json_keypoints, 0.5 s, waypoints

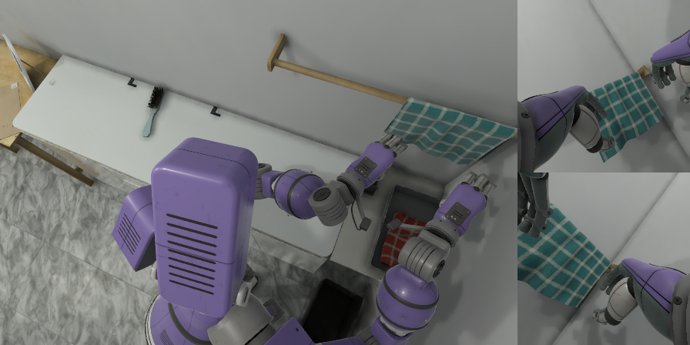R 624 -176 1204, 76 6 -65, 64 14 76, 38, tips 15 20 124, 21 73 125, 4 73 125, -13 74 122. L 562 -18 1205, 77 -1 -64, -63 -14 -76, 37, tips 15 -21 124, 21 -73 125, 4 -73 125, -13 -74 122. Base. Camera 150 -109 1965, 16 33 -93, 78 -62 -8
{"right": {"points": [533.2, -183.2, 1281.8, 606.1, -180.0, 1182.3, 642.7, -172.1, 1226.0], "thumb": [14.9, 20.4, 124.1], "index": [20.8, 73.3, 125.1], "middle": [4.4, 72.6, 125.1], "ring": [-12.6, 73.6, 121.8]}, "left": {"points": [469.4, -16.5, 1281.7, 543.8, -22.0, 1183.4, 580.0, -13.9, 1227.1], "thumb": [15.1, -20.6, 124.0], "index": [20.7, -73.1, 125.0], "middle": [3.8, -72.7, 125.0], "ring": [-12.7, -73.6, 121.5]}, "base": [0.0, 0.0, 0.000]}

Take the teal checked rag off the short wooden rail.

{"right": {"points": [619.9, -155.2, 1436.2, 650.5, -163.3, 1316.9, 698.2, -142.1, 1341.7], "thumb": [15.0, 19.6, 123.8], "index": [20.8, 73.5, 124.9], "ring": [-12.6, 73.2, 121.8]}, "left": {"points": [536.6, 4.0, 1434.4, 569.3, -8.6, 1316.1, 616.6, 12.6, 1340.9], "thumb": [15.4, -20.3, 123.7], "middle": [3.8, -72.4, 125.2], "ring": [-12.7, -73.2, 121.5]}}
